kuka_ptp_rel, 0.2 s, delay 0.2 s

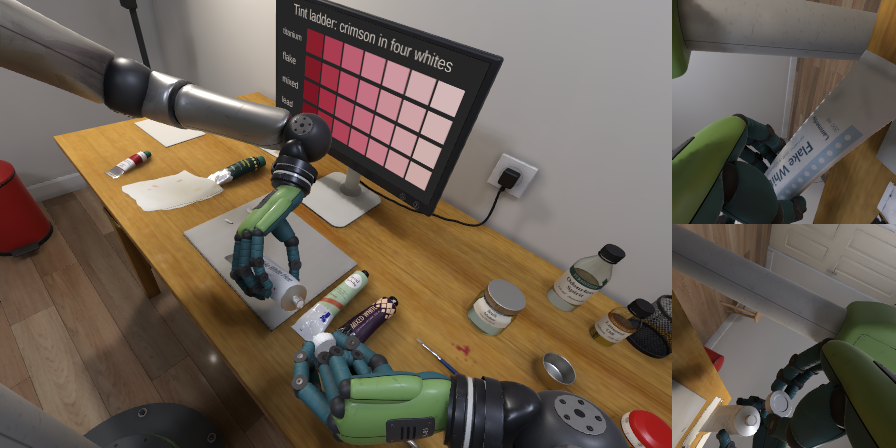R joints 54 45 -72 79 -41 96 -8, 426 -134 178, -8 95 -30, -99 -10 -6, 20, tips 15 27 125, 23 62 126, 6 63 125, -10 43 56, -22 42 51. L joints 45 28 -60 89 108 -86 -139, 415 1 137, 5 -69 -72, 99 11 -3, 40, tips 16 -20 124, 21 -75 125, 4 -74 125, -12 -72 121, -28 -71 109. Camera 324 -261 520, 41 61 -68, 89 -44 13

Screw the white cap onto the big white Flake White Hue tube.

R: PTP_REL {A1 -0.07, A2 0.97, A3 0.60, A4 2.71, A5 -3.59, A6 -1.83, A7 -4.23}
R: GRIP(5.0)
L: PTP_REL {A1 0.24, A2 -1.10, A3 -0.34, A4 -0.29, A5 -0.38, A6 0.46, A7 0.69}
L: GRIP(24.6)
